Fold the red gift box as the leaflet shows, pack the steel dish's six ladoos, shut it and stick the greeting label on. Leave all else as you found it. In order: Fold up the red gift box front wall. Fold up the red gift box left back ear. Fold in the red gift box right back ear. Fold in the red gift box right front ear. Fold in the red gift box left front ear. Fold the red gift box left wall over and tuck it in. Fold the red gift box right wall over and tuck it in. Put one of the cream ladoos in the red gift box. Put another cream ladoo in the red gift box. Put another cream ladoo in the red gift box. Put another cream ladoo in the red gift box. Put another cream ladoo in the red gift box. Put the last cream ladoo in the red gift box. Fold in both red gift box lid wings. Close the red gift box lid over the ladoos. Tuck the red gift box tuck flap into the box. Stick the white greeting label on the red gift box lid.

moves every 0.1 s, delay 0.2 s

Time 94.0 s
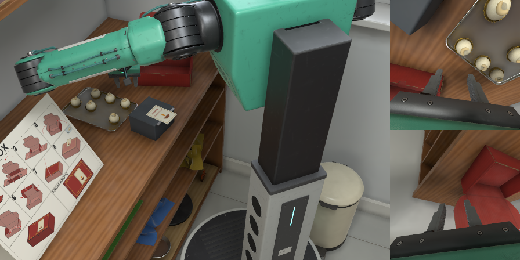C543 R512760642467577555414499449038e612688644 L435773601498595531400500491052e395688507

R511494541506509506500e512500498
R505497524503507504500 L500500499499500500500
R502498508
R501499499
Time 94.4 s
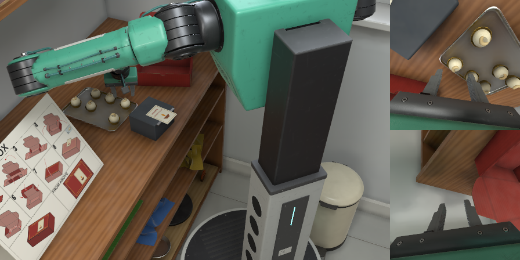C543 R518756658463567564412497453038e622685644 L434774592497596528401500488052e393684501

hold
hold
hold
R501499499
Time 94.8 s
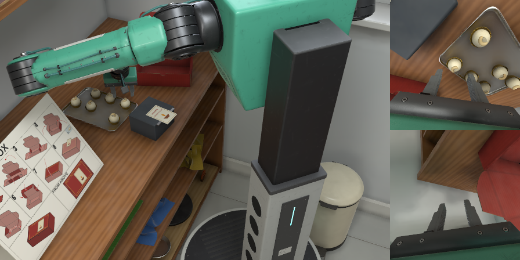C543 R518756660464566566411497455038e622685644 L433774592497596528401500488052e393684501

L502498499
L502498499
hold
hold
L501509501
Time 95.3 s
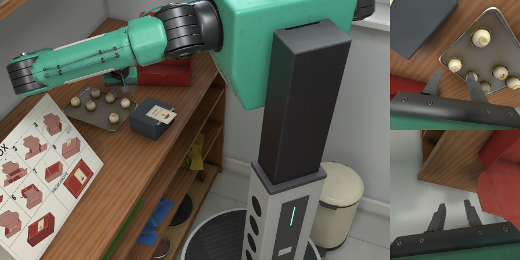C543 R518756660464566566411497455038e622685644 L434774592497596528401500488052e393684501

L501518503
R501499499 L501522504
L501521505
L501521504
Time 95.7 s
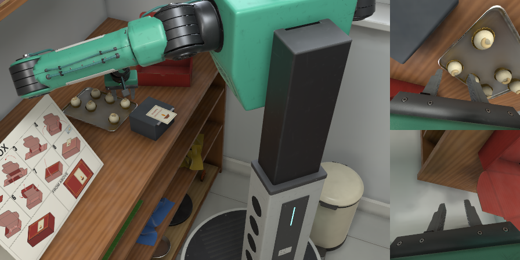C543 R518756660464566566411497455038e622685644 L433779593497596528401500488052e394687502

L501518504
L500510503
hold
L501499499
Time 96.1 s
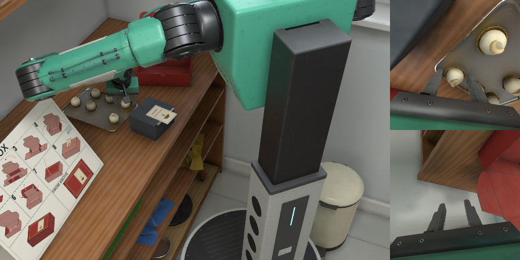C543 R518755660464566566411497455038e622685644 L433787595497596528401500488052e396692505

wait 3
L501499500500500500497
L501499500500500500496
hold
L501499499500500501497
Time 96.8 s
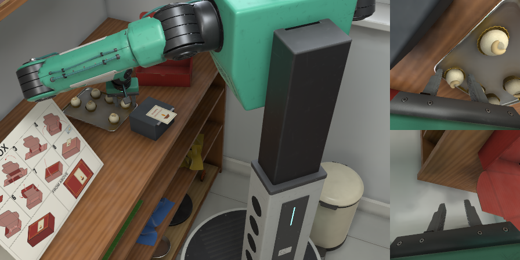C543 R518756660464566566411497455038e622685644 L433788595497596528401500488052e396692506

hold
L502499499500500500497
hold
L501499499500500500497
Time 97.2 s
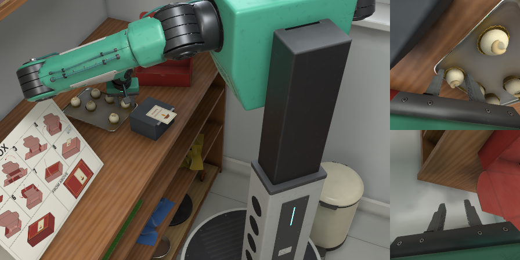C543 R518756660464566566411497455038e622685644 L433788595496596528401500488045e396692506

hold
hold
L501490500
L501475500
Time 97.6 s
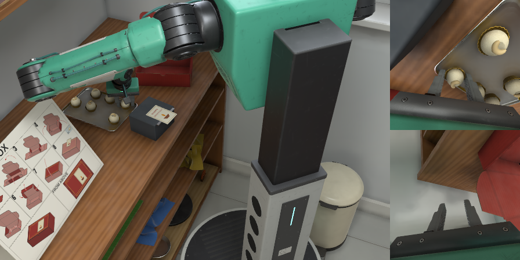C543 R518756660464566566411497455038e622685644 L433788595497596528401500488040e396692506

L504462503
L511455510500501500500
L521463519500503500500
L532479530500504500500e505509535
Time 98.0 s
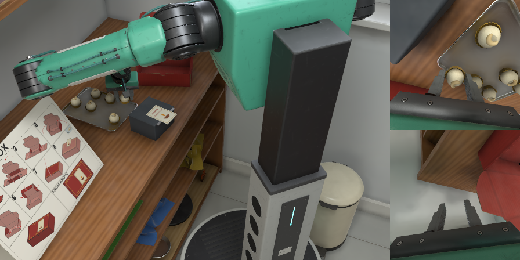C543 R518755660464566566411497455038e622685644 L434779595496596528401500488040e395689505

L538491537500504500500
L540495540500504500500
L540496538500504500500
L540496537500504500500
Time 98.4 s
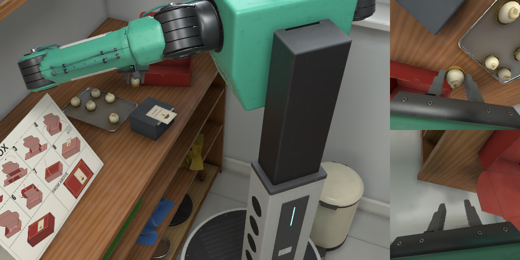C543 R518756660464566566411497455038e622685644 L445768607498596528400500493040e396691517

L541496537501504500500e523514548
L540496538501504501500e525511549
L539497538500504501500e527510547
L540498538500504500500e530510545
